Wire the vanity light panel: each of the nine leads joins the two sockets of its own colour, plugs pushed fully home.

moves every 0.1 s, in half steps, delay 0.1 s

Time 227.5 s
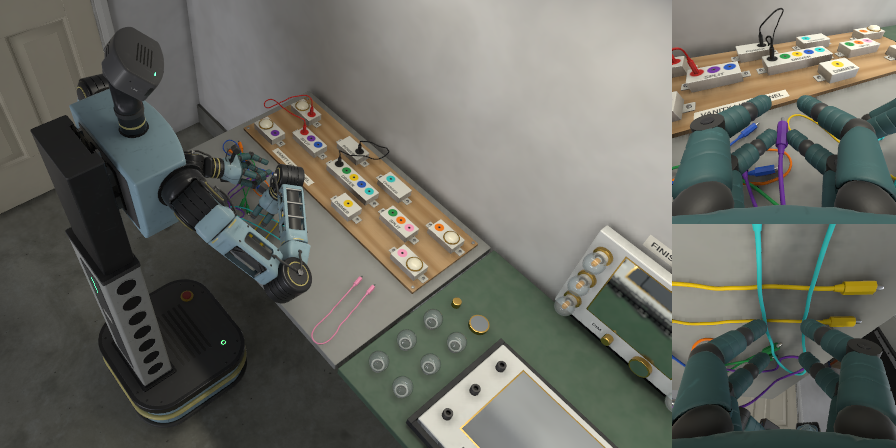C552 R472866539466593516456500410029t519477631i519523631m481523631r481477631e493822454 L470851568589534529531500405022t519519631i519481631m481487629r481510629e350850573

R496500500
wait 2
R498510498
R496520498
R496526498
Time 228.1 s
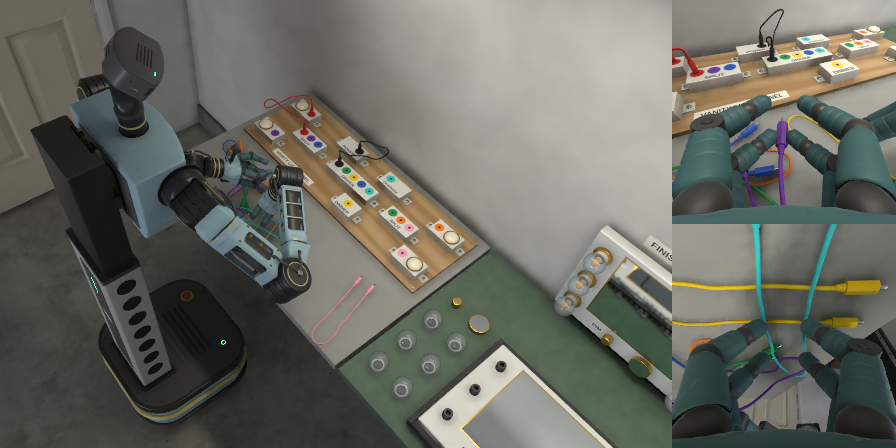C552 R471866539466593516456500410029t519477631i519523631m481523631r481477631e493822454 L470851568589534530531500405022t519519631i519481631m481487629r481510629e350850573

R498524498
R498518500
R498512500
R498508500
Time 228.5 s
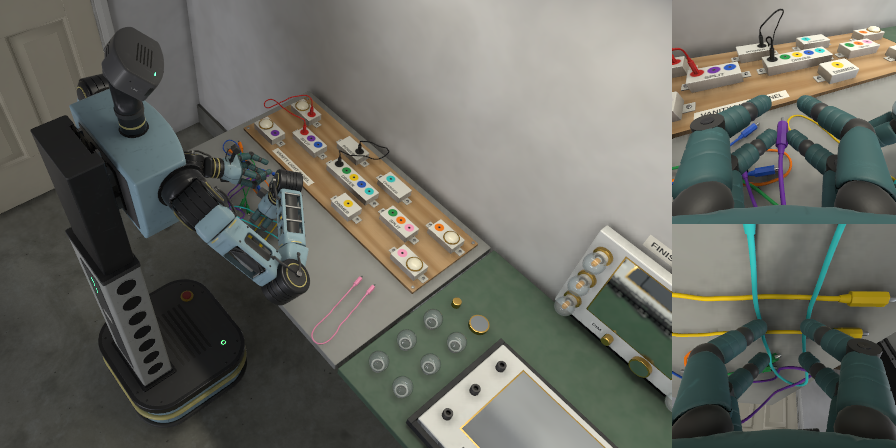C552 R471871538466593516456500410029t519477631i519523631m481523631r481477631e492823453 L470851568589534530531500405022t519519631i519481631m481487629r481510629e350850573

hold
R498504500
hold
hold
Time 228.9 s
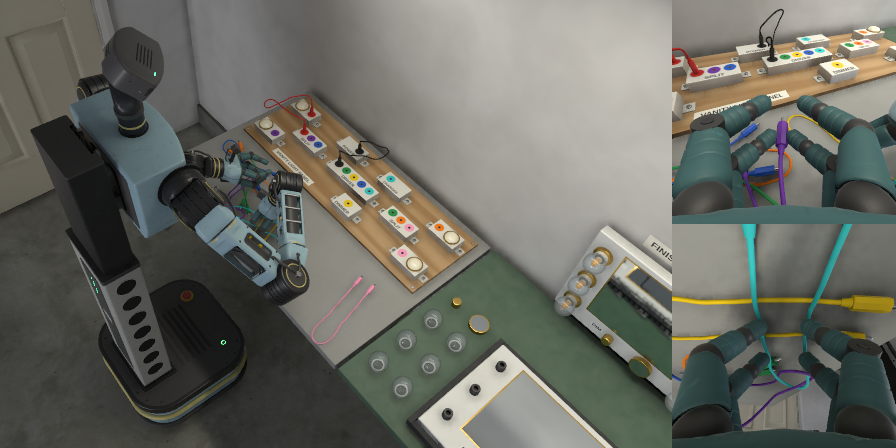C552 R471871538466593516456500410029t519477631i519523631m481523631r481477631e492823453 L470851568589534530531500405022t519519631i519481631m481487629r481510629e350850573

L500492504500504498500
L500482508502508496500
L504466518502514492500
L508450526504520488500
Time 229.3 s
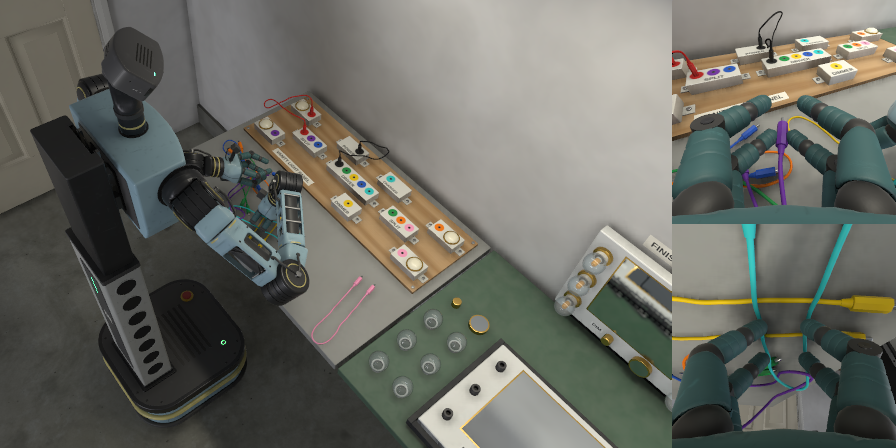C552 R471871538466593516456500410029t518477631i519523631m481523631r481477631e492824453 L470850569590533527529500404022t519519631i519481631m481487629r481510629e350850577

L512432536504526482500
L515418544504532480500e505468612
L517410548502536478500e507454628
L519406550502538476500e510438632
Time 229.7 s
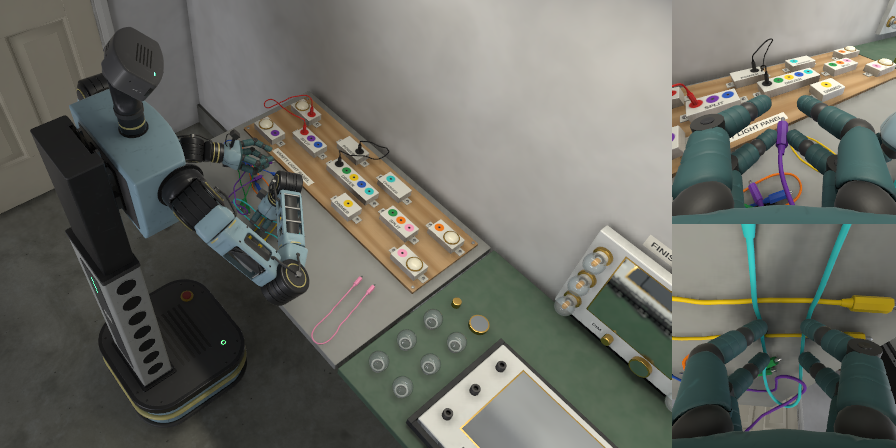C552 R471871538466593516456500410029t518477631i519523631m481523631r481477631e492824453 L473840574596525516516500401022t519519631i519481631m481487629r481510629e350847588

L519406550500538474500e507426628
L519404552500538474500
L519404552498538476500
L519404554498538476500
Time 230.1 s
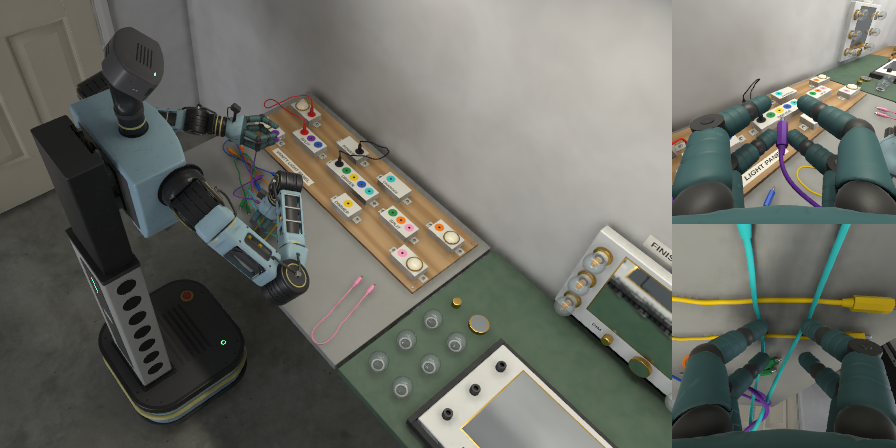C552 R471872539467593516456500410029t518478631i519523631m481523631r481477631e492824453 L477822583599509491490500400022t519519631i519481631m481487629r481510629e352831615

L519400556496536476500
L517396560494532476500
L513390562492526478500
Ri500503501 L509390562494518480500
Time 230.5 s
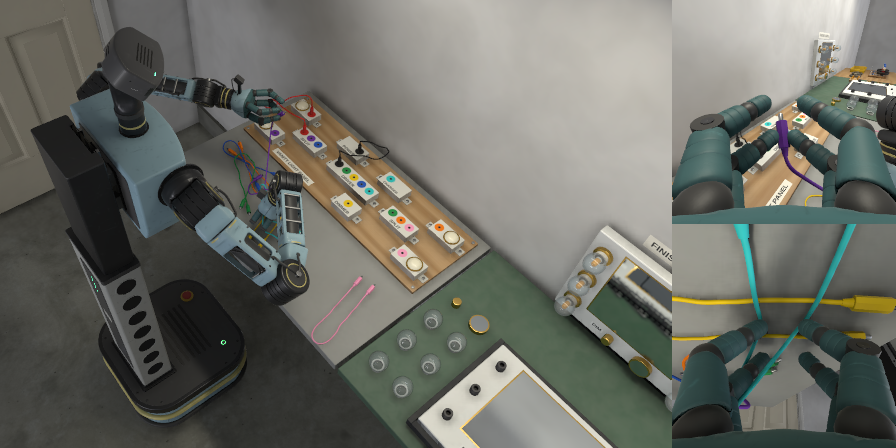C552 R471872539467593516456500410026t519478631i519520630m481523631r481477631e492824453 L480804592595495470470500405022t519519631i519481631m481489628r481511629e354810630

Rt500499500i500504501 L505390560494510482500
L499390556496502486500
Rt500498500i500504501 L497406546496498490500
Ri500504501 L496442526498496494500
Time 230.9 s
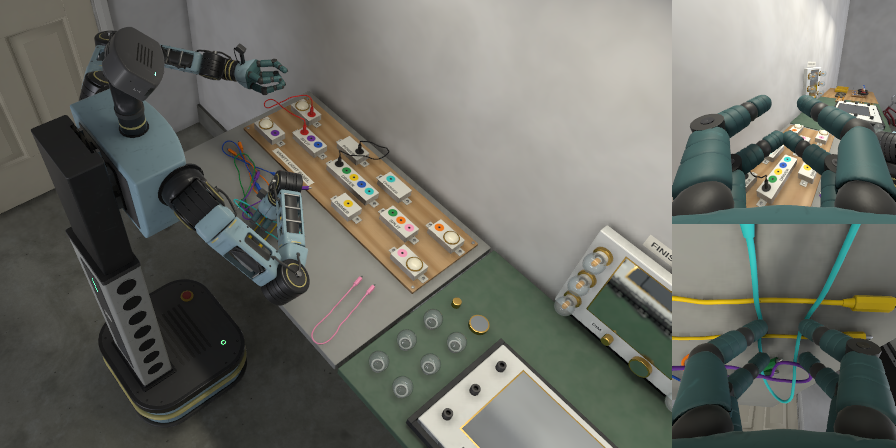C552 R471872539467593516456500410027t518478631i519521631m481523631r481477631e492824453 L481787601592485465464500407022t519519631i519481631m481494626r481505626e355798634

L498474510
Ri500505501
hold
R498500498t500499501
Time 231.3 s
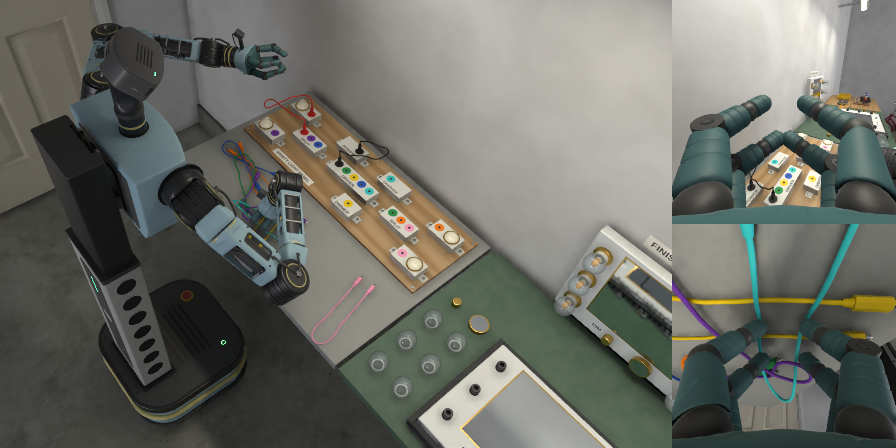C552 R471872539467593516456500410028t518477631i519522631m481523631r481477631e492824453 L481780605593483466466500406022t519519631i519481631m481494626r481505626e354794634

Ri500505501
hold
hold
hold
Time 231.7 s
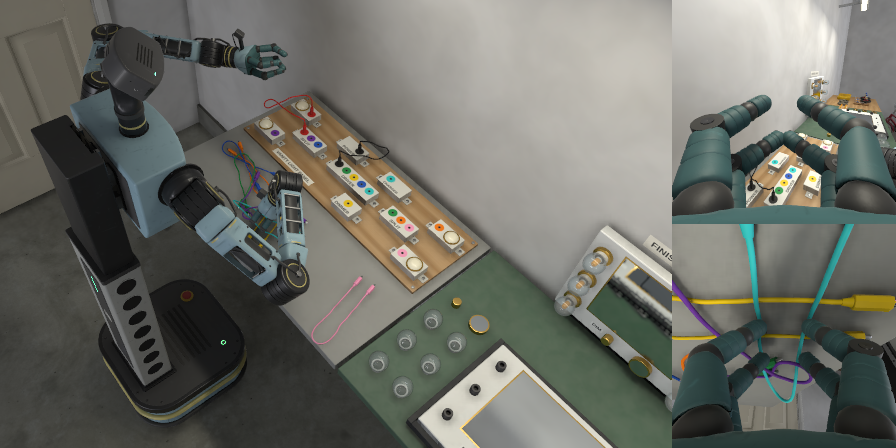C552 R471871539467593516456500410031t518477631i519524631m481523631r481477631e492824453 L481780605593482466466500406022t519519631i519481631m481494626r481505626e354794634

hold
R498492500i500502501 L500508490500498502500t500501500i500499500m500501500r500498499
R498480500 L502518480502496504500t500502500i500498500m500484505r500517505
R494458502500502500500t501500500i500500501 L506540460502492506500
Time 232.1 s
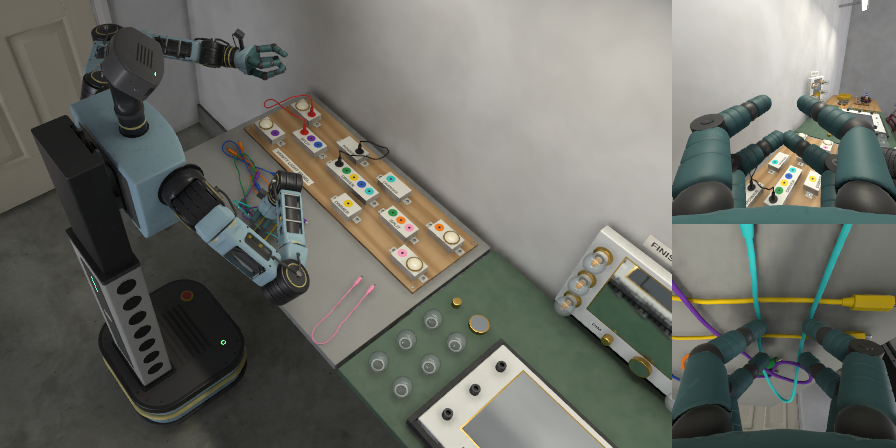C552 R471871539466593516456500410032t518477631i519525631m481523631r481477631e492824453 L481780604593483467466500406022t519519631i519481631m481493627r481505627e354795634

R488442502500506500500t500501500i500498500 L507558442504486510500
R474436508500512498500i500497499 L509574426504482514500m500494501
R460440514500520498500 L511582422504480516500r500502500
R448450519498524498500 L513586420504482518500
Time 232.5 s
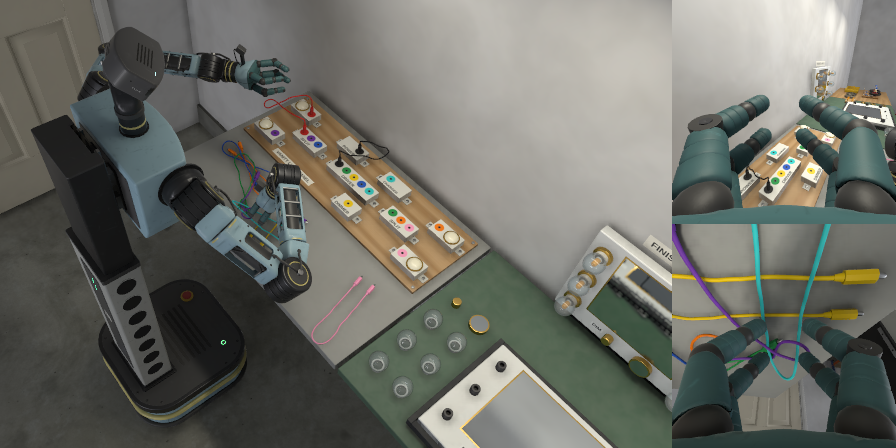C552 R469862540468593518452500412031t519477631i519524632m481523631r481477631e493823455 L483791594596490474474500404026t519521631i519479631m481479631r481521631e359816628

R444458521498528498500 L513588418504486518500e537596438
R442468523498528498500 L515588416504494522500e539564452
R442474523500528498500 L517588414504504526500
R444480523500528500500 L521586416506514530500
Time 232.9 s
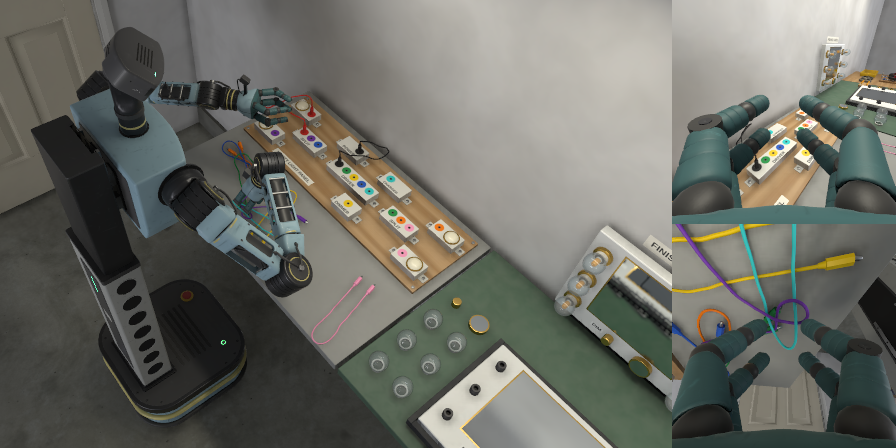C552 R461855543472594521440500420029t519477631i519523631m481523631r481477631e493825460 L485805582598500481481500402026t519521631i519479631m481478631r481521631e363828620

R448484519498524500500 L521584418508522532500
R460488514498518500500 L521578422510526532500
R474492510500512500500 L521576426510530532500
R486496506 L521576430512534530500
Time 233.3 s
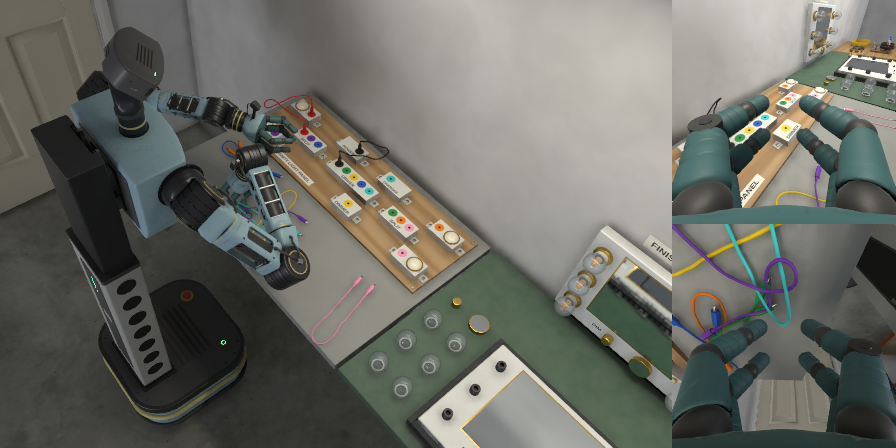C552 R452852547476594524428500430029t519477631i519523631m481523631r481477631e491830469 L490821566593520470470500405026t519521631i519479631m481478631r481521631e375828619

L519580432512536526500
L517590438510538520500e562454515
L513600444506536514500e558456511
L510606460500532504500
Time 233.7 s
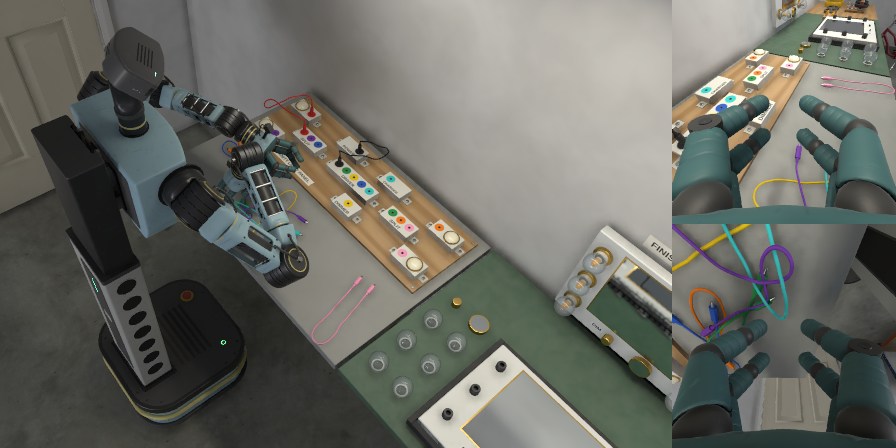C552 R450852547477594525427500432029t519477631i519523631m481523631r481477631e491830469 L493837554581535453450501413026t519521631i519479631m481478631r481521631e385822621

L504606474494528494500
L500594490490520488500
L500576504490514486500
L500554510494508490500
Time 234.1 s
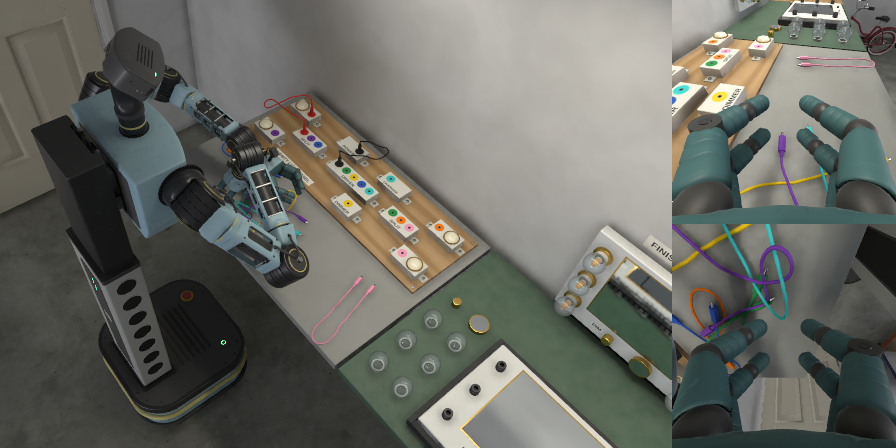C552 R451852547477594525427500432029t519477631i519523631m481523631r481477631e491830469 L494853548574532441437499422026t519521631i519479631m481478631r481521631e391816622

L498534510496504494500
hold
L498506502
hold
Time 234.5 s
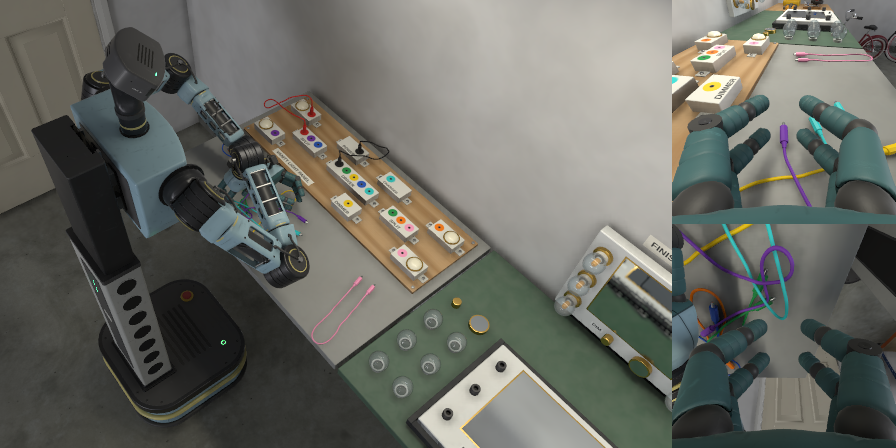C552 R451852547476594525427500432029t519477631i519523631m481523631r481477631e491830469 L494860549573526437435500424026t519521631i519479631m481478631r481521631e398808622

hold
L498498498
hold
hold
hold
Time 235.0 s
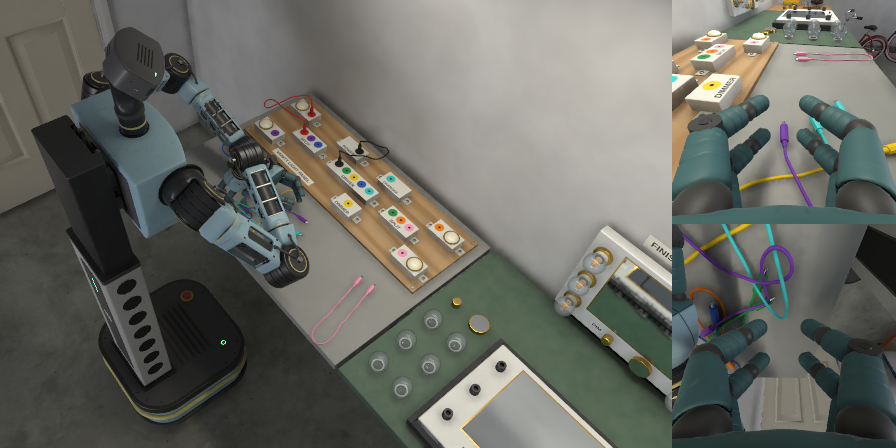C552 R451852547476594525427500432029t519477631i519523631m481523631r481477631e491830469 L494860549573526437435500424026t519521631i519479631m481478631r481521631e399808622

hold
R498510498t500506500i500495500m500495500r500505500
R496522500
R496538500i500495500m500495500r500505500
R494546500t500507498i500490497m500490497r500510497
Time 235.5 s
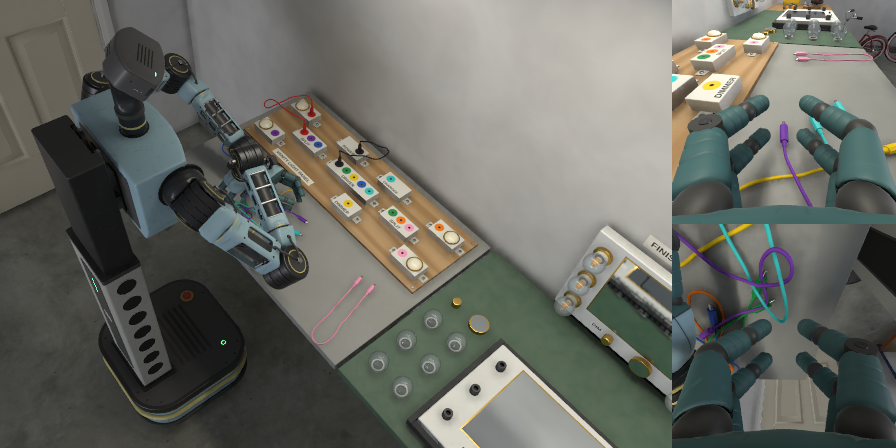C552 R450854547477594525427500432021t519482631i519519631m481519631r481481631e491830469 L494860549573526437435500424026t519521631i519479631m481478631r481521631e399808622

R496552500t500500499i500498500m500499500r500502500
R494550502t500499500
R496542502i500503501m500503501r500497501
R496530500
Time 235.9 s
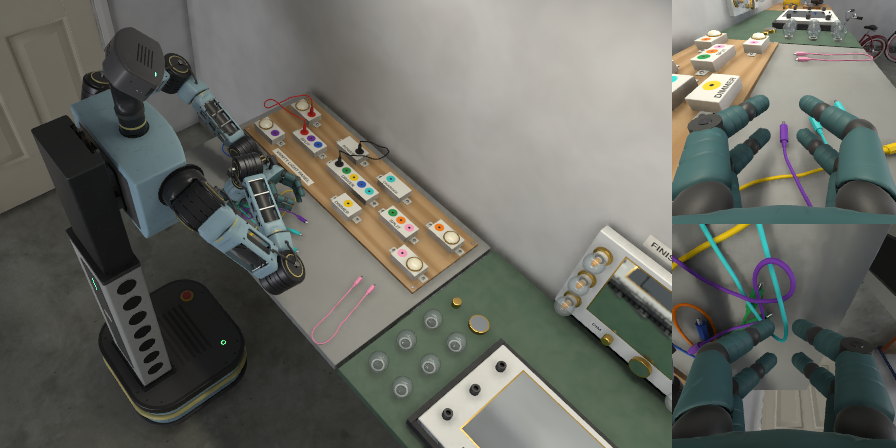C552 R450863548476594525427500432016t519484631i519516631m481516631r481485631e489832466 L494860549573526437435500424026t519521631i519479631m481478631r481521631e399808622

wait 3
R498500500
hold
Rt500505500i500495500m500495500r500505500
hold
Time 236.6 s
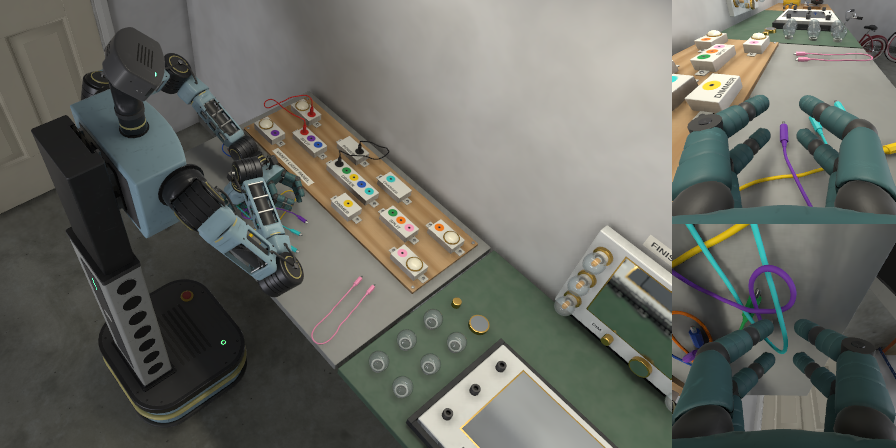C552 R450866548477594525427500432018t519483631i519517631m481517631r481483631e488832464 L494860549573526437435500424026t519521631i519479631m481478631r481521631e399808622

Rt500505500m500495500r500505500
Rt500505500i500495500m500495500r500505500
Rt500505500i500495500m500495500r500505500
Rt500505500i500495500m500495500r500505500
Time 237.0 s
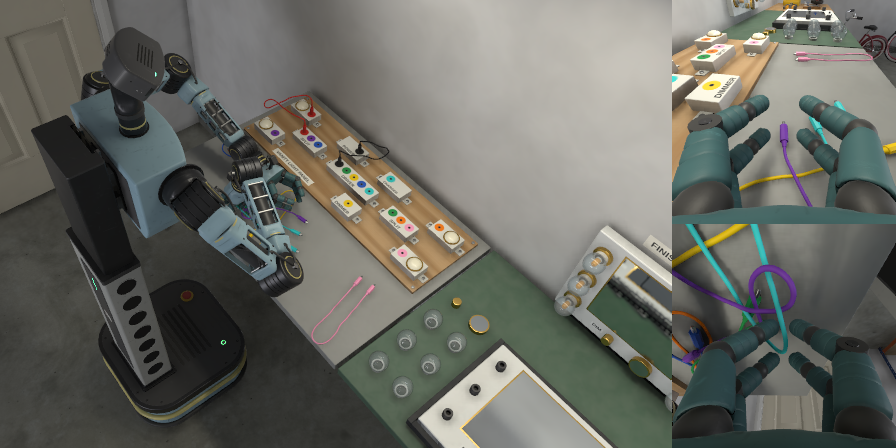C552 R450866548476594525427500432007t519489631i519512631m481512631r481488631e488832464 L494860549573526437435500424026t519521631i519479631m481478631r481521631e399808622

Rt500505500i500495500m500495500r500505500
Rt500505500i500495500m500495500r500505500
Rt500506500i500495500m500495500r500505500
Rt500506500i500494500m500494500r500506500
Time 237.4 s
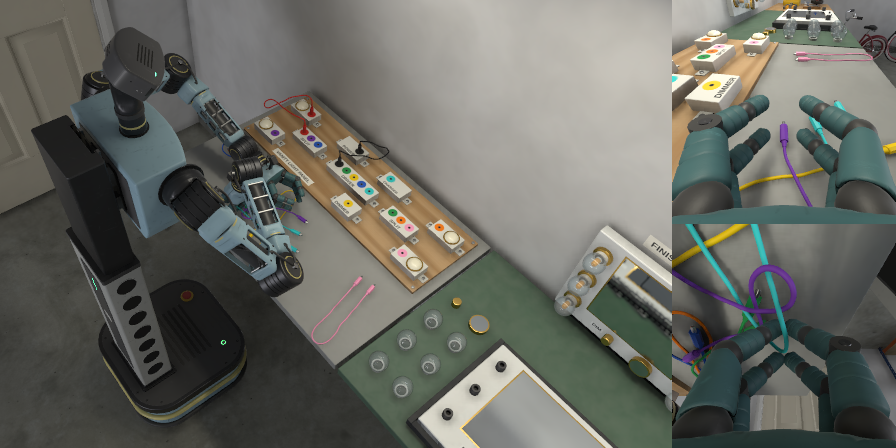C552 R450866548477594525427500432000t519494632i519508632m481507632r481493632e488832465 L494860549573526437435500424026t519521631i519479631m481478631r481521631e399808622

Rt500505499i500493499m500493499r500507499
Rt500507497i500490496m500491496r500509496
Rt500518490i500474485m500475485r500525485
Rt500528481i500460470m500462470r500538470
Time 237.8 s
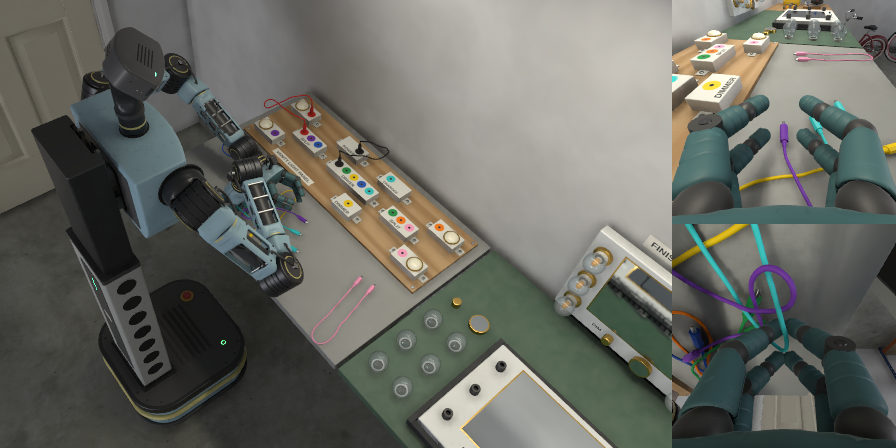C552 R450866548477594525427500432000t519496633i519507633m481506633r481494633e488832465 L494860549573526437435500424026t519521631i519479631m481478631r481521631e399808622

Rt500533474i500454457m500455458r500545458
hold
hold
Rt500531476
Ri500454457
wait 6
L502506494t500499500
L508516490500498498500t500495498i500507498m500507498r500493498
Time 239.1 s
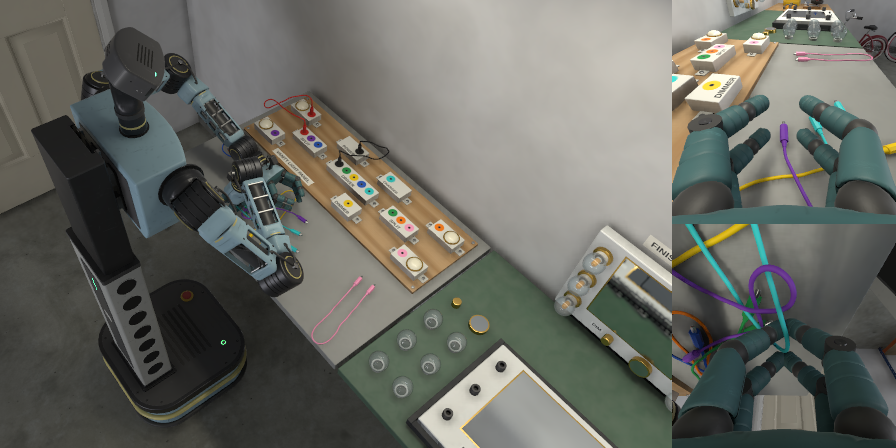C552 R450866548477594525427500432000t519498631i519507633m481504632r481495632e488832465 L494860549573526437435500424026t519521631i519479631m481478631r481521631e399808622

L514528484t500498500i500502500m500502500r500498500
L518534480500496498500t500494499i500509498m500508498r500492498
L518538480500496500500t500501501i500499501m500499501r500501501
L514536484r500502501
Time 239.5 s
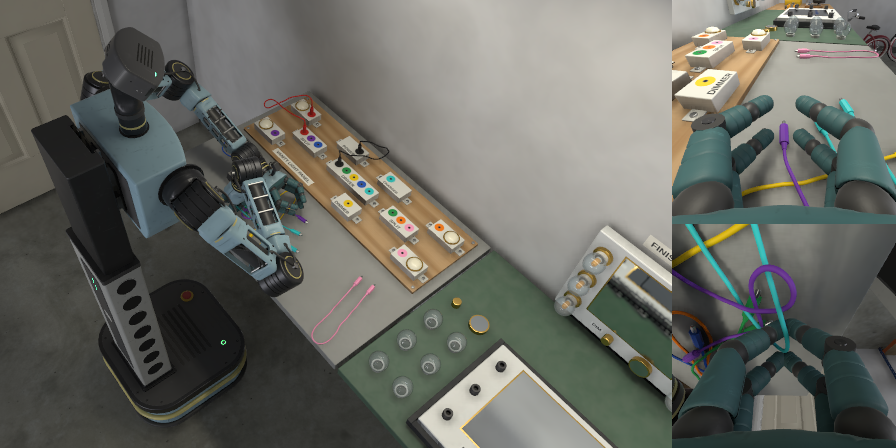C552 R450866548477594525427500432000t519498631i519507633m481504632r481495632e488832465 L497865547574526438436500423016t519517630i519484630m481483630r481516630e401812619

L510530490
L504522494
hold
hold
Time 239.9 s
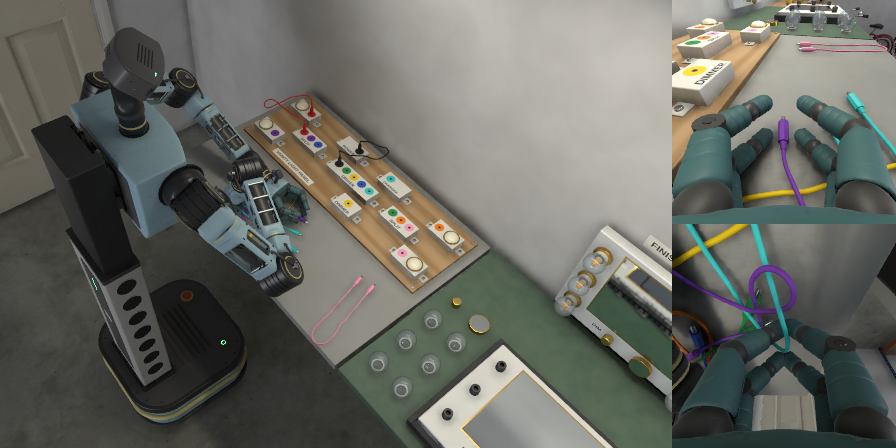C552 R450866548477594525427500432000t519498631i519507633m481504632r481495632e488832465 L499870545575526439436500423021t519519631i519482631m481481631r481519631e403816615

L498500500
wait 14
Lm500502500r500498500
Lm500516495r500483495
Lm500518493r500482493
Lm500517493r500483493
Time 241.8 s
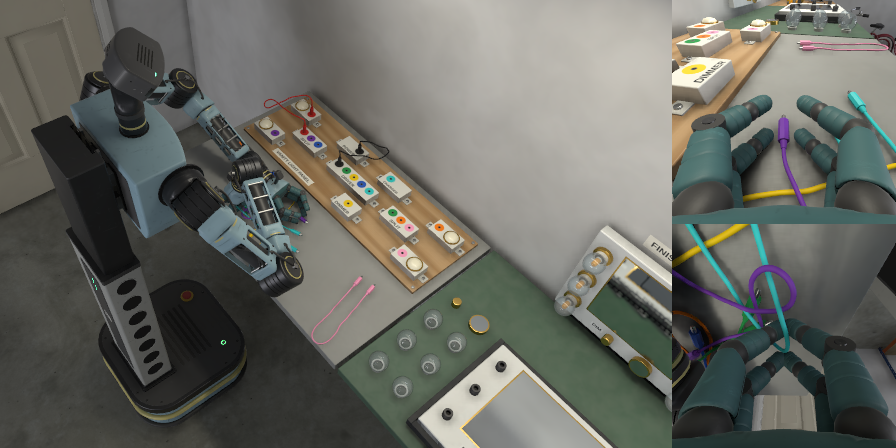C552 R450866548477594525427500432000t519498631i519507633m481504632r481495632e488832465 L499871545575526439437500423021t519519631i519482631m481487630r481513630e403816614

Lm500517492r500483492
Lr500483492
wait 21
R500496500500498500500
R500490498500496500500
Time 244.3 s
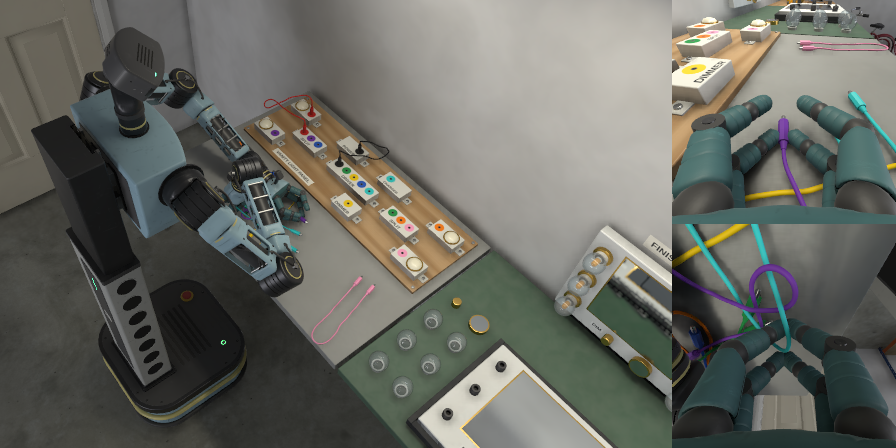C552 R450866548476594525427500432000t519498631i519507633m481504632r481495632e488832465 L499871545575526439437500423021t519519631i519482631m481488629r481511629e403816614

R500482498500490500500
R500476496502484502500
R502466496504476504500
R502456494504470506500
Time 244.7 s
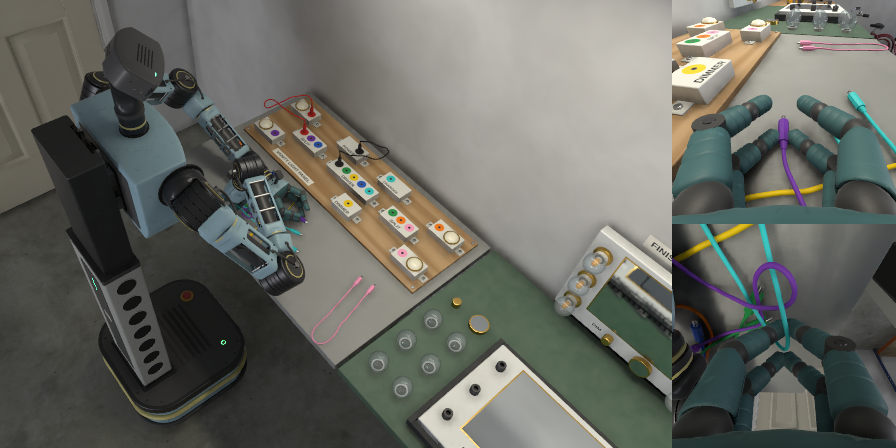C552 R450863548475594524431500428000t519498631i519507633m481504632r481495632e489832465 L499871545575526439437500423021t519519631i519482631m481488629r481511629e403816614

R504444494504464506500
R504434492504460508500
R508418492506460510500
R512404490506466512500
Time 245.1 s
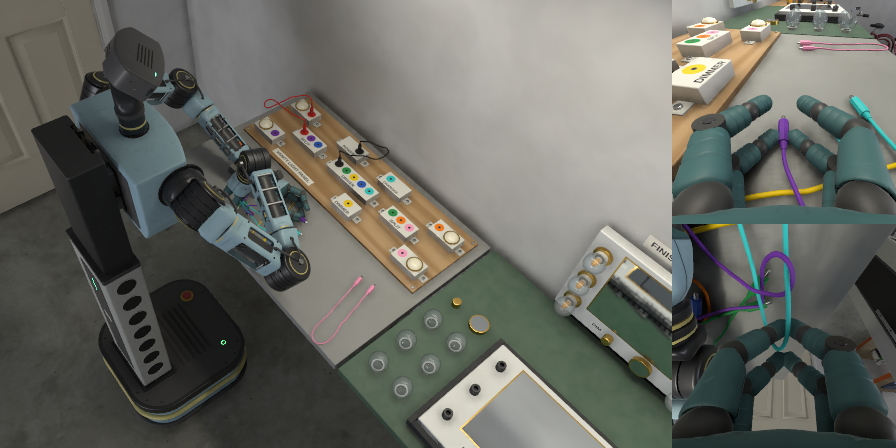C552 R451853546466592520449500414000t519498631i519507633m481504632r481495632e494827467 L499871545575526439437500423021t519519631i519482631m481488629r481511629e403816614

R518392486506480512500
R524384482506496512500
R528382480506514512500
R530382480504528510500
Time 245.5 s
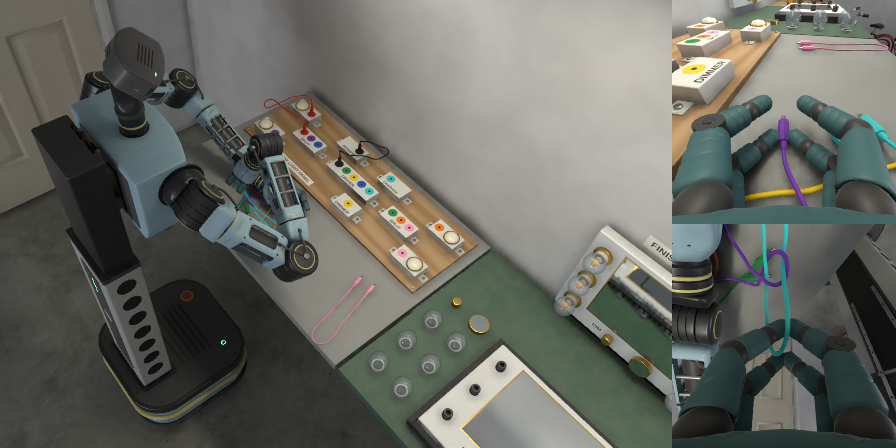C552 R454837544458589519459500409000t519498631i519507633m481504632r481495632e497823469 L499871545575526439437500423021t519519631i519482631m481488629r481511629e403816614

R530390480504538510500e518464486
R528396480504544508500
R528400482504546508500
R526400482504546508500
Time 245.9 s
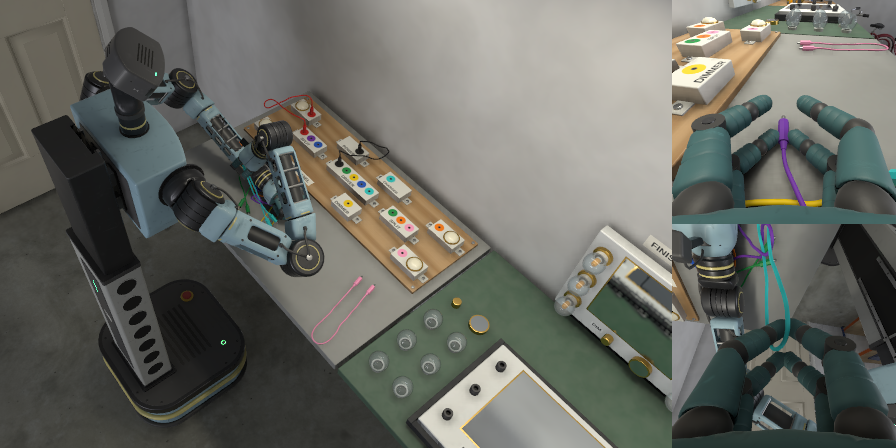C552 R459817541458586530442501419000t519498631i519507633m481504632r481495632e501816466 L499871545575526439437500423021t519519631i519482631m481488629r481511629e403816614

R526400484506546508500e520438474
R526402484506546508500e520432468
R526402486508546506500
R526402486508546506500
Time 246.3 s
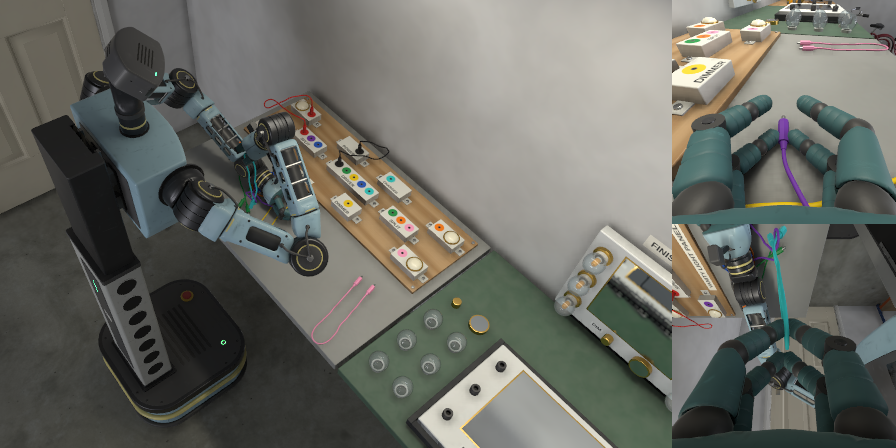C552 R465798538466583545420500440000t519498631i519507633m481504632r481495632e505803461 L499871545575526439437500423021t519519631i519482631m481488629r481511629e403816614

R524400486508546504500
R524400486508544504500
R522400486508544504500
R522402488508544504500e506428496
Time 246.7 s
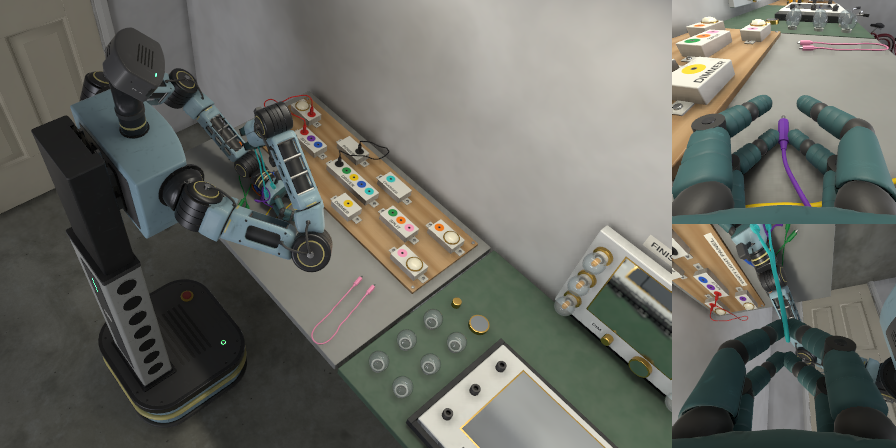C552 R470781536478579557407501464000t519498631i519507633m481504632r481495632e507792460 L499871545575526439437500423021t519519631i519482631m481488629r481511629e403816614

R522402488508546502500e502424492 Le504496498
R522402490510546502500e500424498
R522406490510542502500e494424494
R520414492508540500500e492428494
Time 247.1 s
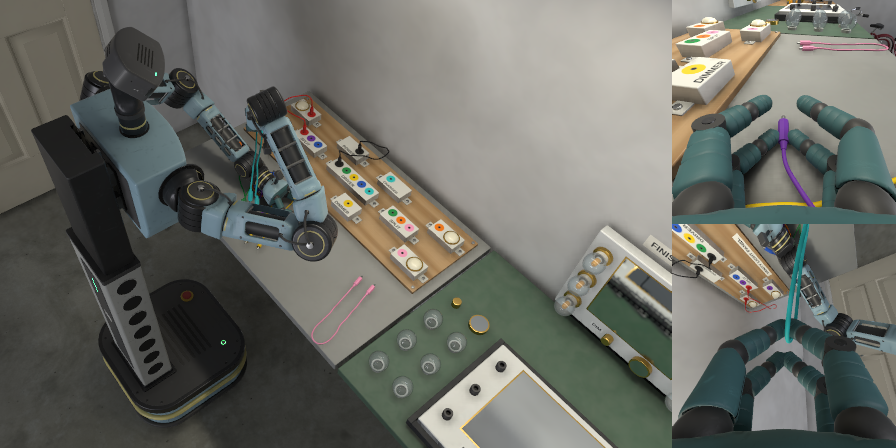C552 R475764534494576564400500490000t519498631i519507633m481504632r481495632e507779460 L499871545575526439437500423021t519519631i519482631m481488629r481511629e403816614

R516426494506534500500e490436492
R512440494506528500500e490450492
R508456496506520500500e492466494
R504472498504512498500
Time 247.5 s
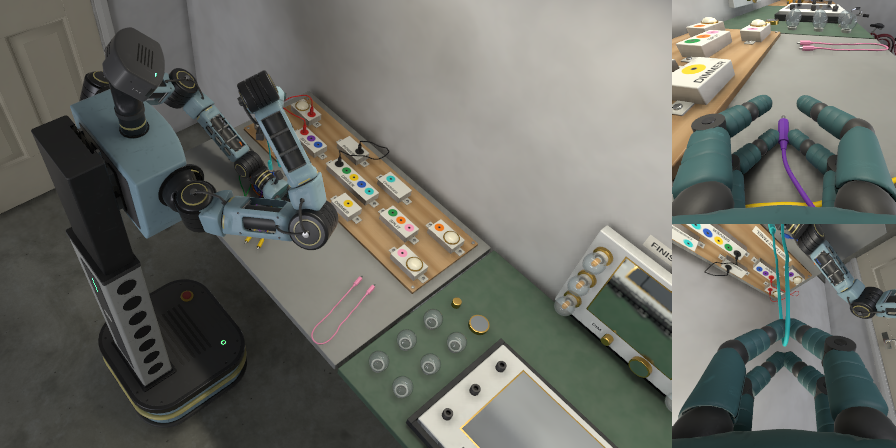C552 R478752532506574567400500510000t519498631i519507633m481504632r481495632e506769458 L499871545575526439437500423021t519519631i519482631m481488629r481511629e403816614

R500484498502506498500
hold
hold
hold
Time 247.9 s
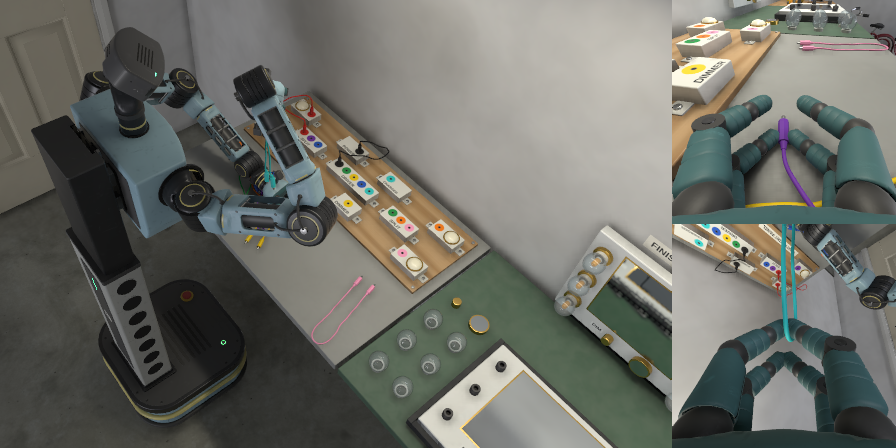C552 R479749532509573568401500514000t519498631i519507633m481504632r481495632e505768459 L499871545575526439437500423021t519519631i519482631m481488629r481511629e403816614

hold
hold
R496500502
hold
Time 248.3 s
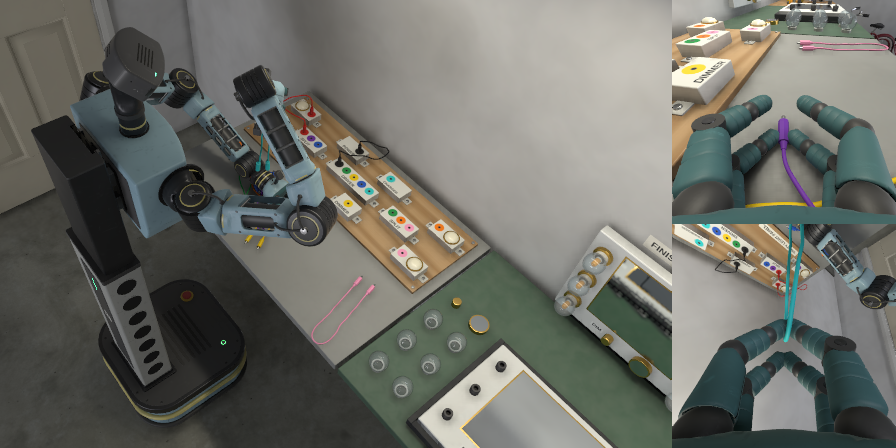C552 R479749532509573568401500514000t519498631i519507633m481504632r481495632e505768459 L499871545575526439437500423021t519519631i519482631m481488629r481511629e403816614

hold
hold
hold
hold
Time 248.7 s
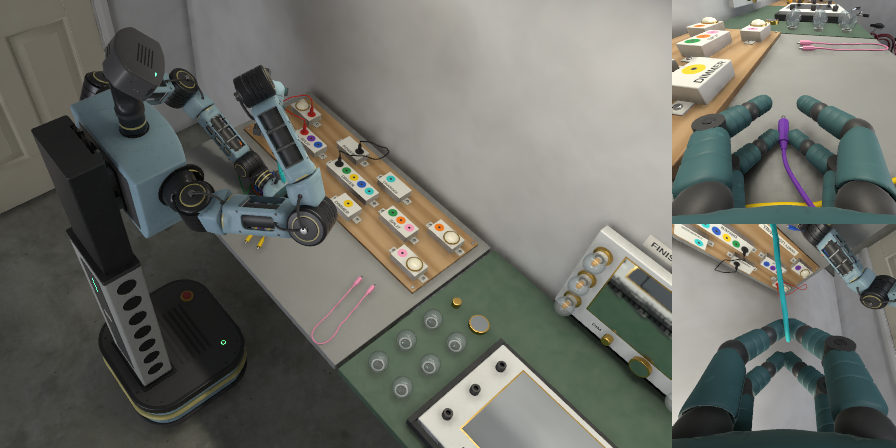C552 R479749532509573568401500514000t519498631i519507633m481504632r481495632e505768459 L499871545575526439437500423021t519519631i519482631m481488629r481511629e403816614

hold
hold
hold
hold
